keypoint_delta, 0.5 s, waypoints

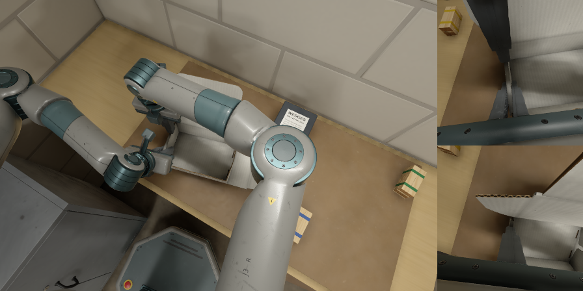R -168 669 317, 0 100 1, 96 0 -28, 0. L -183 716 261, 15 84 51, 96 0 -27, 9. Base. Camera 764, -1 93 36, 100 1 0

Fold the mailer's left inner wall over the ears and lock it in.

R501504501498500499498500499 L500500501491499501509499496 B500500500
